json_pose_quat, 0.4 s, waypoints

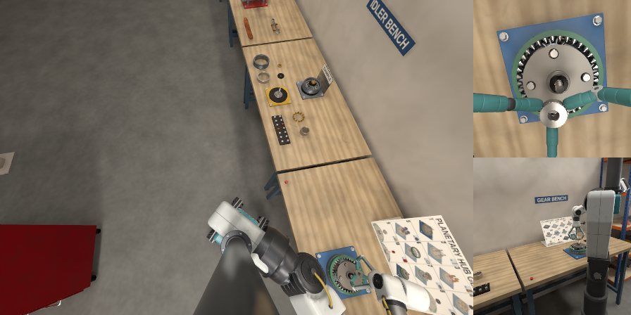R 198 -566 112, 0 0 -100, -14 99 0, 29, tips 0 -19 166, 19 11 167, -19 11 167. Base. Camera 17 21 1123, 29 22 -93, 60 -80 -1
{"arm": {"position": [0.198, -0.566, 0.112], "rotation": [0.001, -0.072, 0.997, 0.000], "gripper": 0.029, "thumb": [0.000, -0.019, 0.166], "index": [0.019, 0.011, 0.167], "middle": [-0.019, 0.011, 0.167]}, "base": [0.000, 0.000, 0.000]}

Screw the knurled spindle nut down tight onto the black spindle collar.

{"arm": {"position": [0.173, -0.572, 0.107], "rotation": [0.002, -0.115, 0.993, 0.001], "gripper": 0.014, "thumb": [0.000, -0.015, 0.165], "index": [0.010, 0.007, 0.163], "middle": [-0.011, 0.008, 0.163]}}
